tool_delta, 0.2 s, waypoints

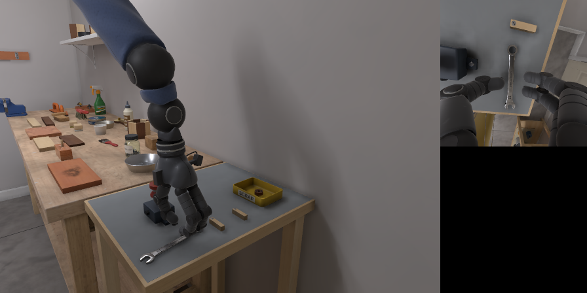R -86 365 558, 9 100 -3, 72 -8 -69, 32, tips 0 -28 159, 15 27 161, -15 27 161. Base. Camera 405, 0 29 96, 100 -1 0

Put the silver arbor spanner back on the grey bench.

R539519427492530501502t500499500i500501500m500501500 B500500500
